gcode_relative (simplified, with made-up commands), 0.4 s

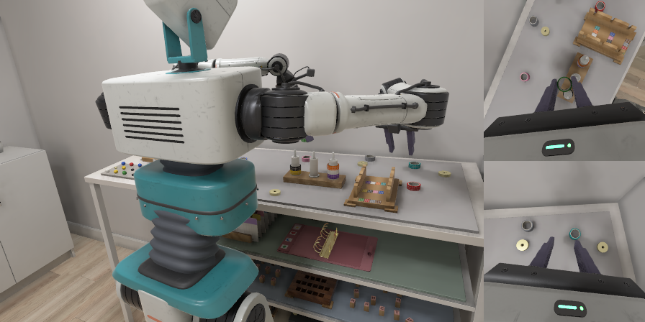R 688 -377 86, 50 -7 -86, -16 -99 -1, 52. L 517 -102 163, 20 -27 -94, -80 -60 0, 36. Base. Camera -515 -503 476, 79 52 -33, 52 -85 -9

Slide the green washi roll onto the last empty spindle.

T1 G91 G1 X40.5 Y-38.4 Z-24.0 A-0.3 B0.8 C-5.0 S52.0
T2 G91 G1 X-20.1 Y-28.0 Z-41.0 A0.0 B-0.2 C-5.9 S34.4
